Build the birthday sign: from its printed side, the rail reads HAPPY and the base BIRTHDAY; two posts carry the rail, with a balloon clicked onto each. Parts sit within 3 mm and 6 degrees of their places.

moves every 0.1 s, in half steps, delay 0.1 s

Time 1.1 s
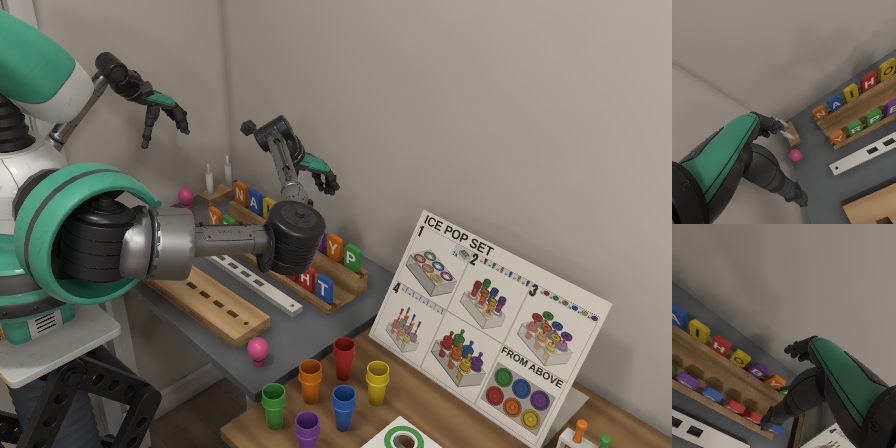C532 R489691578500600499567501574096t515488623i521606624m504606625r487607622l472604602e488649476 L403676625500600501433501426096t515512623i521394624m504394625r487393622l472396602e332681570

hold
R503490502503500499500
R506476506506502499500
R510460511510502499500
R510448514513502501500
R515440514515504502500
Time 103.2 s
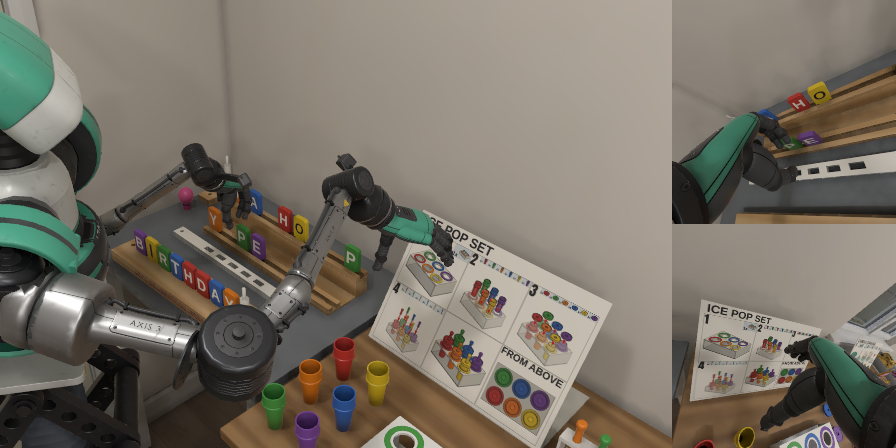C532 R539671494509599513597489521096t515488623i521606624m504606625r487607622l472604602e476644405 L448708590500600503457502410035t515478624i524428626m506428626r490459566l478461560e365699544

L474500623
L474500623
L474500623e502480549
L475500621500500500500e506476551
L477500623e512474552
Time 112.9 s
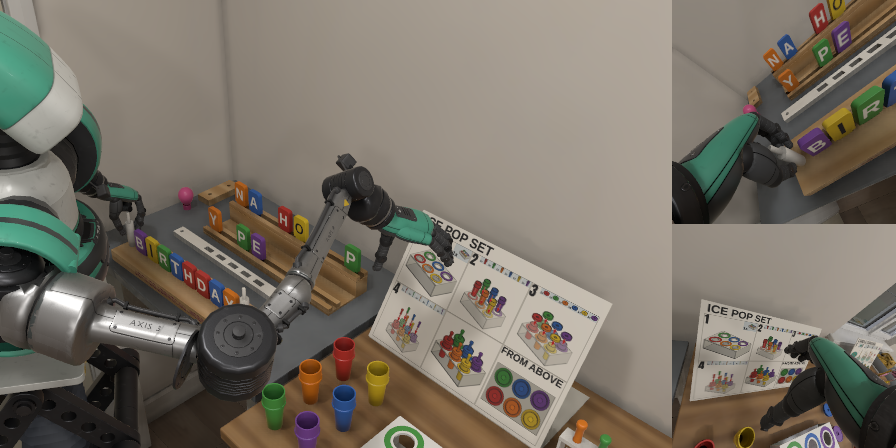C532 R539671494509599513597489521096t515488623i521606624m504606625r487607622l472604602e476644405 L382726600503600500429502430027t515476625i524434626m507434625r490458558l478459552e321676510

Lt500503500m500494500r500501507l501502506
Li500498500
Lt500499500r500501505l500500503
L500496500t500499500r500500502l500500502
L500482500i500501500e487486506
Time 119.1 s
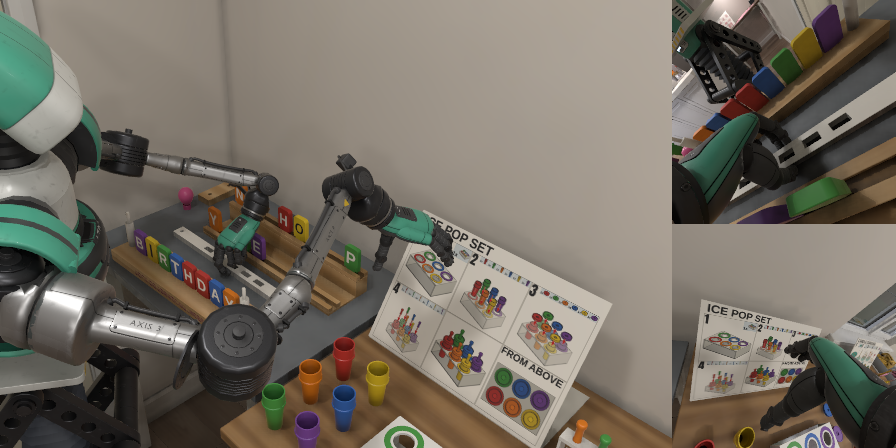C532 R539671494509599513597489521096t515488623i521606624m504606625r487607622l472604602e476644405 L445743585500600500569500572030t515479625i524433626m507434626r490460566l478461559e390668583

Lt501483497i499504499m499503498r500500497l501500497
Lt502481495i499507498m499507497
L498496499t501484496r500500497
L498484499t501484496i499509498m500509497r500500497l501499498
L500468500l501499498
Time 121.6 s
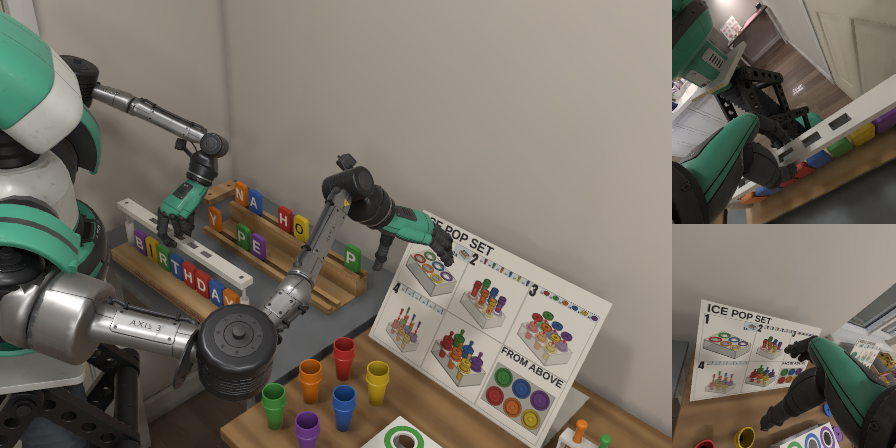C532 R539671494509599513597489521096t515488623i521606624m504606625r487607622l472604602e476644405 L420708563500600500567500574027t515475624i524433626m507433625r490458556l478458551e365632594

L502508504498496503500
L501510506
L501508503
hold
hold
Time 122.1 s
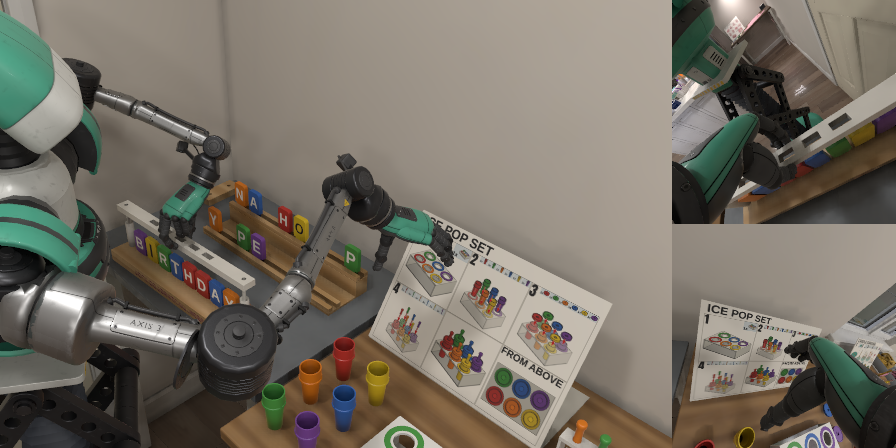C532 R539671494509599513597489521096t515488623i521606624m504606625r487607622l472604602e476644405 L421710563498600499566502575027t515475624i524433626m507433625r490458556l478458551e366634594

L498498499
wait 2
L498500499
L498502499502502501500
L498504499
L498504499
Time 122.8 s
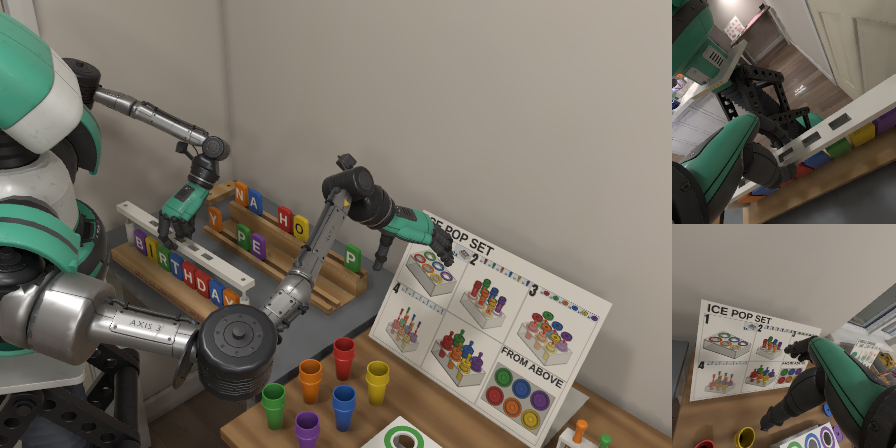C532 R539671494509599513597489521096t515488623i521606624m504606625r487607622l472604602e476644405 L420710563498600500566502575027t515475624i524433626m507433625r490458556l478458551e365633594

L498506499
L500508500
L500510500
L500510500
L500510500
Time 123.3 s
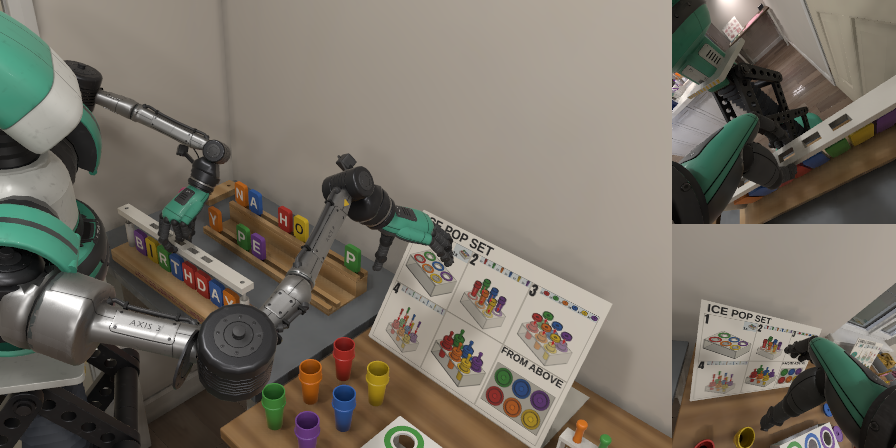C532 R539671494509599513597489521096t515488623i521606624m504606625r487607622l472604602e476644405 L420712563498600500567502574027t515475624i524433626m507433625r490458556l478458551e366635594

L500508500
L498506499
hold
hold
hold
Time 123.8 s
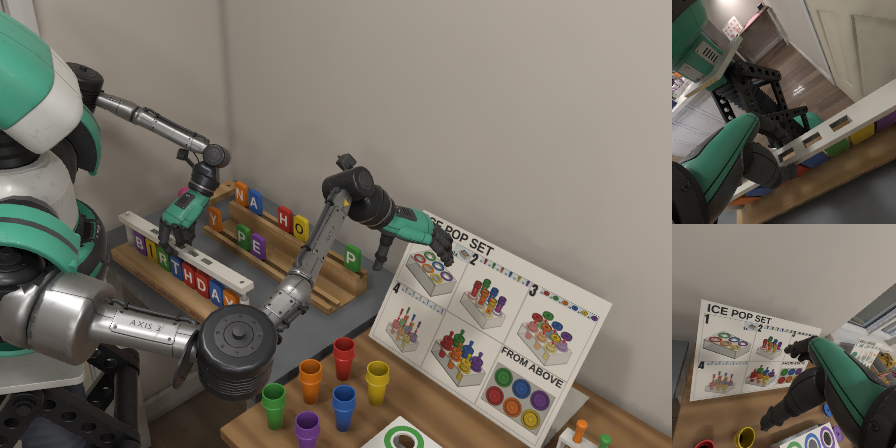C532 R539671494509599513597489521096t515488623i521606624m504606625r487607622l472604602e476644405 L420714563498600500567502574027t515475624i524433626m507433625r490458556l478458551e366636594

hold
L500492500
L500486500
L500480500
L500478500
L500478500
L501478498
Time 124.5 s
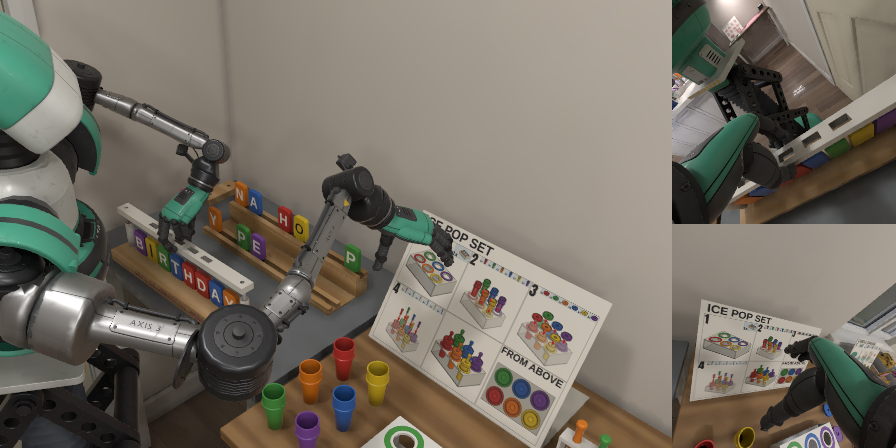C532 R539671494509599513597489521096t515488623i521606624m504606625r487607622l472604602e476644405 L420710563498600500567501574027t515475624i524433626m507433625r490458556l478458551e365633594

L501480498
L500484500
L499490502
hold
hold
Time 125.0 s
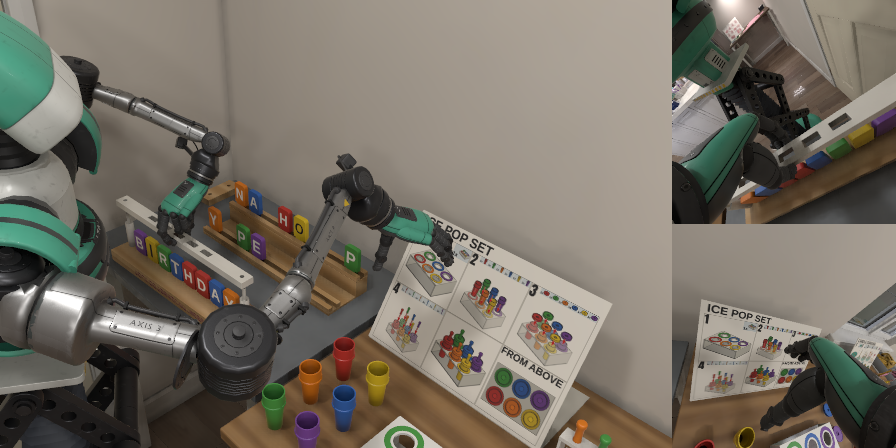C532 R539671494509599513597489521096t515488623i521606624m504606625r487607622l472604602e476644405 L420707563498600500567502574027t515475624i524433626m507433625r490458556l478458551e365632594

hold
hold
L501506498
L501512498498498499500
L501514498
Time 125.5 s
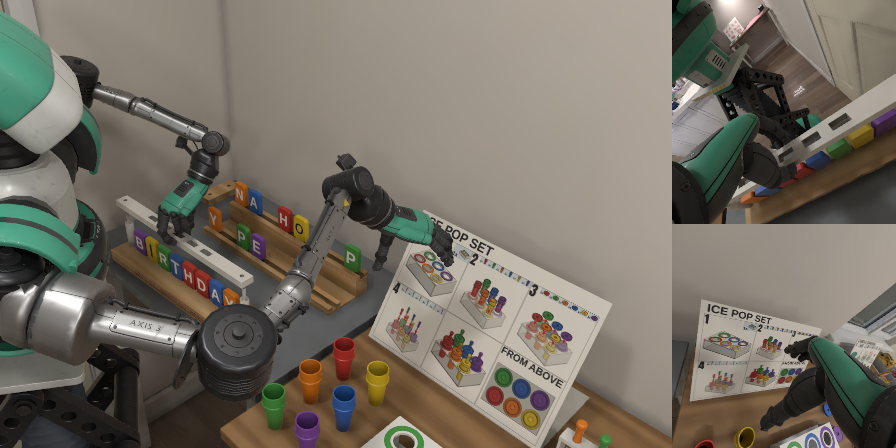C532 R539671494509599513597489521096t515488623i521606624m504606625r487607622l472604602e476644405 L420708563498600500567502574027t515475624i524433626m507433625r490458556l478458551e365633594

L500512500
L500510500
L500508500
L500506500
L500506500
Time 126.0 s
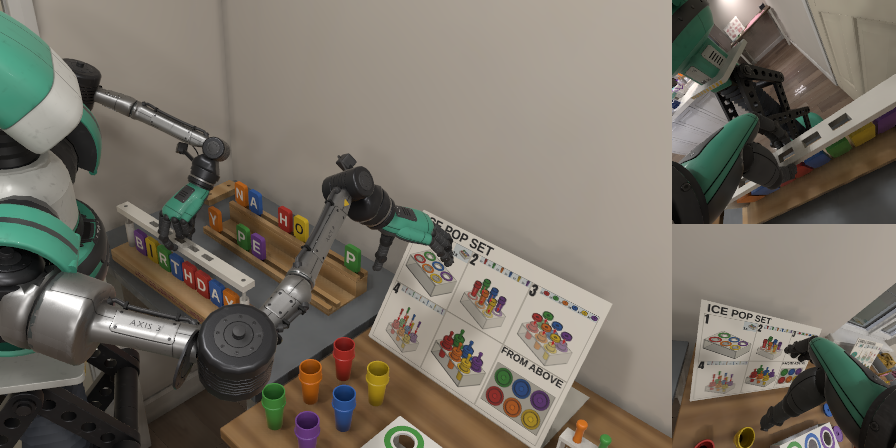C532 R539671494509599513597489521096t515488623i521606624m504606625r487607622l472604602e476644405 L420710563498600499566502575027t515475624i524433626m507433625r490458556l478458551e366634594

L498508499
L498510499
L498510499
L500510500
hold
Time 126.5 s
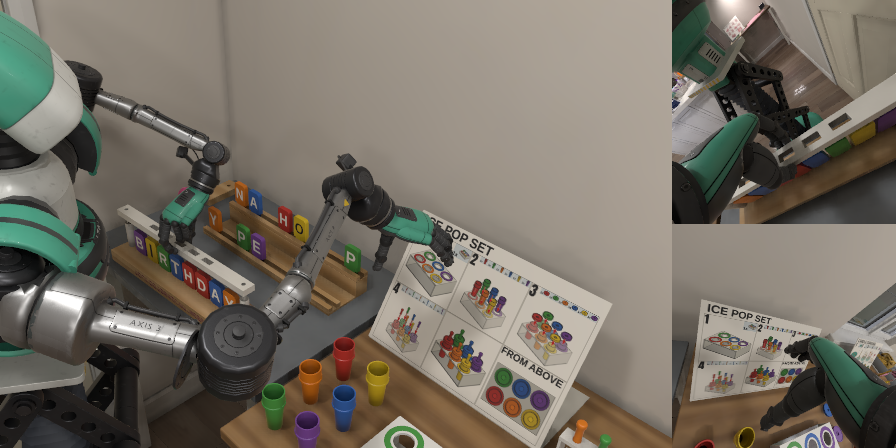C532 R539671494509599513597489521096t515488623i521606624m504606625r487607622l472604602e476644405 L420713563498600499566502575027t515475624i524433626m507433625r490458556l478458551e366635594

hold
hold
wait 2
L500508500
L500518500
L498522499
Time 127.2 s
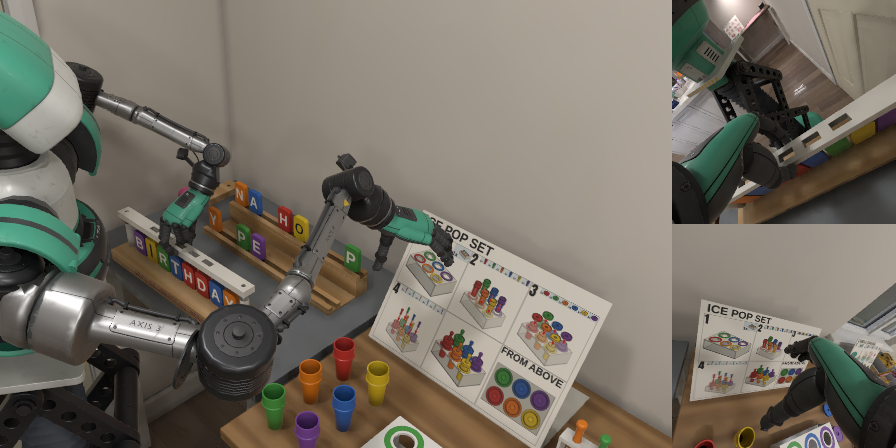C532 R539671494509599513597489521096t515488623i521606624m504606625r487607622l472604602e476644405 L420715563498600499566502575027t515475624i524433626m507433625r490458556l478458551e367636594

L501520498t501488497i499507498m499507498
L501512498t500496499i500502499m500502499
Lt500501500i500499500m500499500
Lt500501500i500498500m500498500
Lt500501500i500498500m500498500
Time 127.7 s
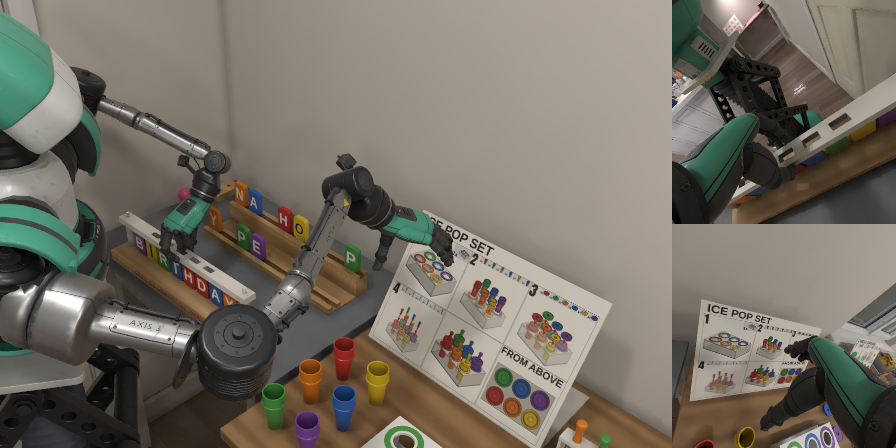C532 R539671494509599513597489521096t515488623i521606624m504606625r487607622l472604602e476644405 L421718563498600499566502575030t515476624i524432625m507432626r490458556l478458551e367638594

Lt500502500i500497500m500498500
Lt500505500i500494500m500495500r500501501l500501501
Lt500508500i500491500m500491500r501503503l500502504
Li500493500r500502506l500501503
Ll501501505
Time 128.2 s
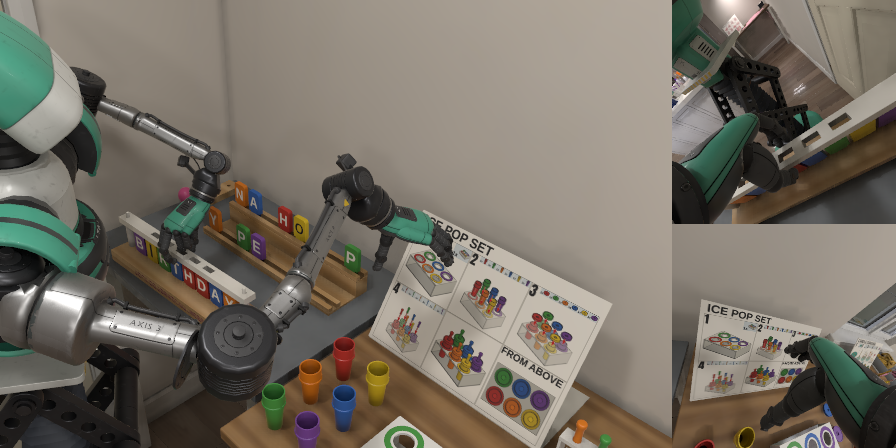C532 R539671494509599513597489521096t515488623i521606624m504606625r487607622l472604602e476644405 L420718563498600499566502575046t514484624i524422625m506423626r490460559l478460554e367638594

Lm500499500r500500503l501501504
Lr500500502l501501504
L500498500r500500502l500500502
L500486500r500500502l500500502
L499470502t501502500i500498500m500498500r500500502
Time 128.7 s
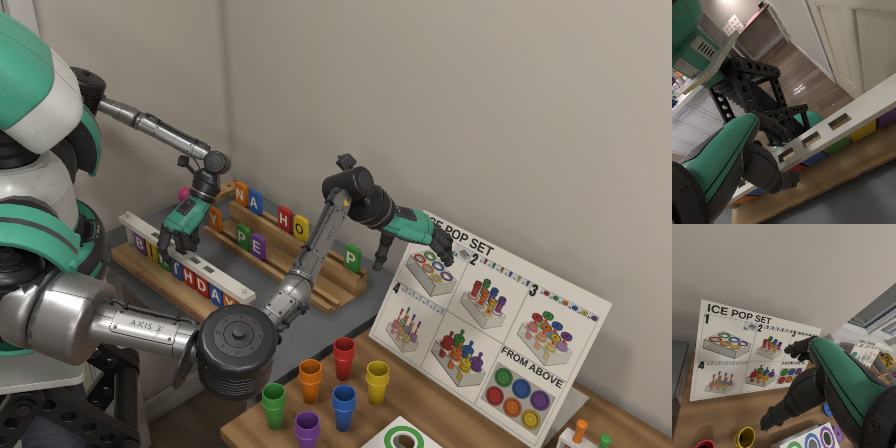C532 R539671494509599513597489521096t515488623i521606624m504606625r487607622l472604602e476644405 L420717563498600499566502575049t514485624i524421625m506421626r490460564l478461559e367638594

L500456507506494502500t501504500i500495500m500495500r500500502
L504454517514484504500t500504500
L508468540529462511500t500503500
L510486563542442520500
L512498574549428524500
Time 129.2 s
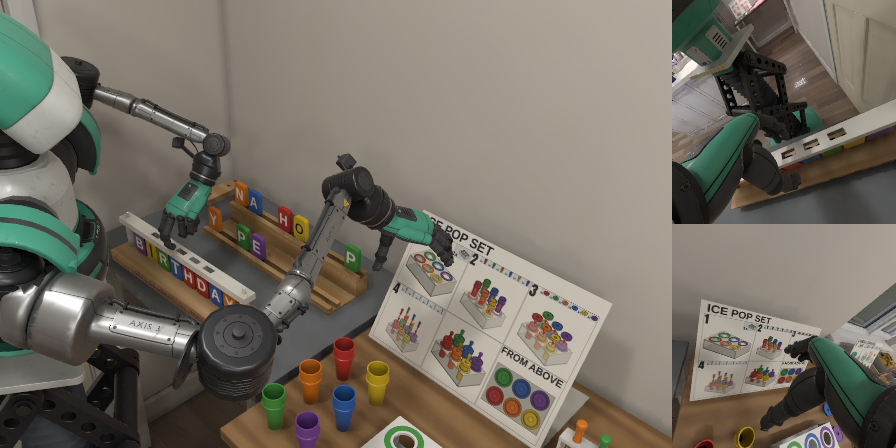C532 R539671493509599513597489521096t515488623i521606624m504606625r487607622l472604602e476644405 L421709571489598516547491588058t515489624i524417625m507417626r490460566l478461560e365632594

L512498574549424527500
L510496570549422524500
L508494566548420521500
L507494564546420520500
L506492558545420519500
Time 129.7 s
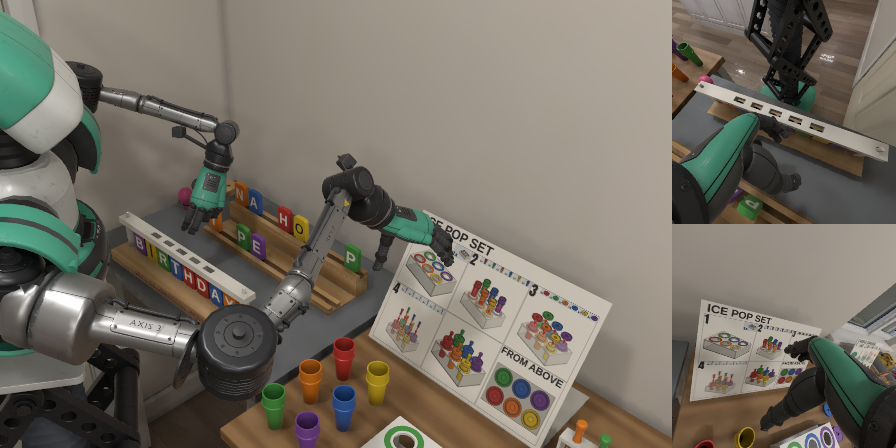C532 R539671494509599513597489521096t515488623i521606624m504606625r487607622l472604602e476644405 L422708588455583533493460591058t515490624i524417625m506417626r490460566l478461560e367635594

L506492554541422517500
L505494548541424514500
L504494545537428512500
L502494542536432511500
L502494537531436510500
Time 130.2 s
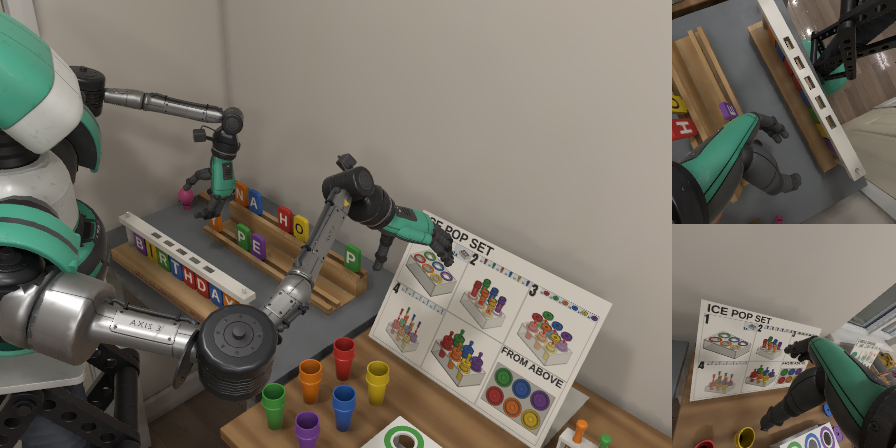C532 R539671494509599513597489521096t515488623i521606624m504606625r487607622l472604602e476644405 L422705600427566517450430552058t515490624i524417625m506417626r490460566l478461560e368637594

L502496534528440508500
L503498533526444507500
L504498531525446506500
L503498528525448506500
L501498529525450506500
